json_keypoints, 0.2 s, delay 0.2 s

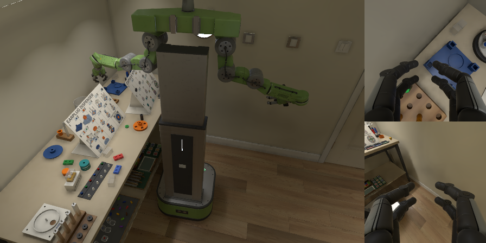R 264 -546 160, 67 51 -54, 60 -80 0, 40, tips 18 -28 147, 18 28 146, -18 28 146, -18 -28 147. L 343 764 141, 38 28 -88, 60 -80 0, 28, tips 18 22 147, 18 -22 147, -18 -21 146, -18 22 147. Base. Camera -1244 -220 1150, 75 15 -64, 19 -98 -1
{"right": {"points": [182.9, -607.2, 224.6, 245.4, -522.1, 160.1, 281.8, -570.1, 160.2], "thumb": [18.4, -28.1, 146.6], "index": [18.4, 28.1, 146.5], "middle": [-18.4, 28.1, 146.2], "ring": [-18.4, -28.0, 146.6]}, "left": {"points": [297.4, 730.4, 246.3, 357.4, 744.9, 140.6, 328.6, 783.5, 140.5], "thumb": [18.4, 22.1, 146.6], "index": [18.4, -22.0, 146.7], "middle": [-18.4, -21.3, 146.3], "ring": [-18.4, 21.9, 146.6]}, "base": [0.0, 0.0, 0.000]}

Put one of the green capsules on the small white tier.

{"right": {"points": [183.0, -607.1, 224.6, 245.5, -522.0, 160.1, 282.0, -570.2, 160.2], "thumb": [18.4, -27.5, 146.9], "index": [18.4, 28.6, 146.4], "middle": [-18.4, 28.4, 146.2], "ring": [-18.4, -28.0, 146.0]}, "left": {"points": [247.3, 746.4, 221.6, 305.2, 760.1, 114.6, 276.0, 798.1, 114.4], "thumb": [18.4, 22.4, 146.7], "index": [18.4, -22.3, 146.4], "middle": [-18.4, -21.7, 146.4], "ring": [-18.4, 22.2, 146.4]}, "base": [-0.1, 0.0, 0.000]}
